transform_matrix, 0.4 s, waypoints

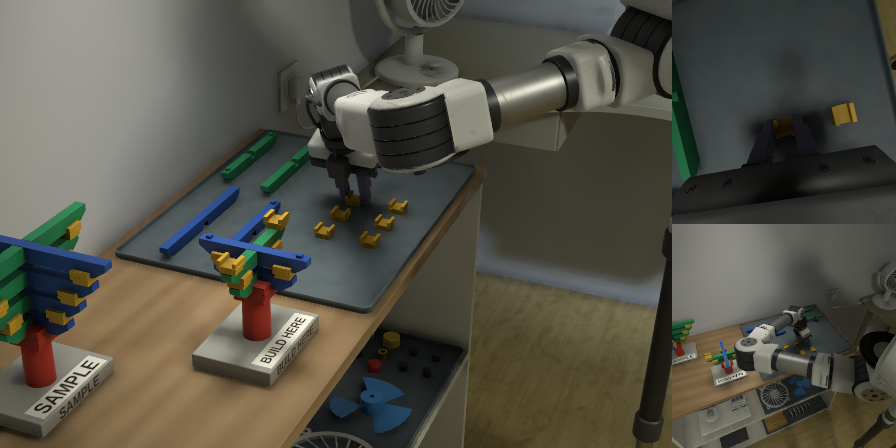R 623 -266 21, -15 -34 -93, -91 41 0, 25. Base. Camera 647 1374 814, 0 -89 -46, -100 -1 1
matrix: -0.378 -0.913 -0.153 0.623 -0.846 0.408 -0.344 -0.266 0.376 -0.001 -0.926 0.021; gripper: 0.025
base: 0.000 0.000 0.000

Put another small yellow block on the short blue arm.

matrix: -0.271 -0.956 -0.109 0.626 -0.886 0.292 -0.360 -0.237 0.377 -0.001 -0.926 0.068; gripper: 0.000
